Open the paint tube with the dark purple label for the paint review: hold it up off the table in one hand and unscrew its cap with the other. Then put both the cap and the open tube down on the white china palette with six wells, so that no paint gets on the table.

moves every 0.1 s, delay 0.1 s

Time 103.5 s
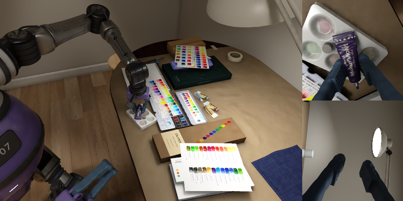C542 R475620327568473568484404477026e364661271 L488674429500599510401499511018e445595487

hold
L500500500500500500511
hold
hold
hold
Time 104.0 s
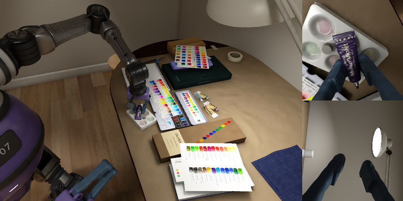C542 R475620327568473568484404477026e364661271 L488675429500599510401499511024e445595486

L500499500
L500496500
L499491500
L497482500
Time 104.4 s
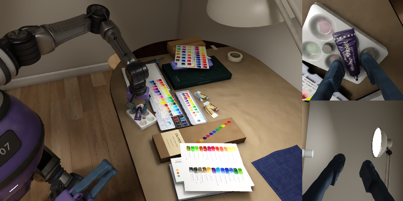C542 R475620327568473568484404477026e364661271 L488674429500599510401499511029e445595487

L495473500
L490463499
L484457499
L481457499
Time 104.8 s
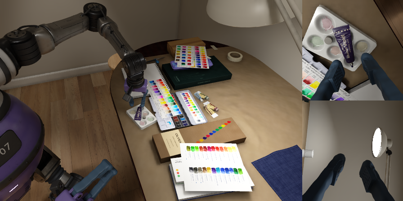C542 R475620327568473568484404477026e364661271 L485662429501599510401500511029e442593489

L481461499
L486471499
L491482499
L496491499
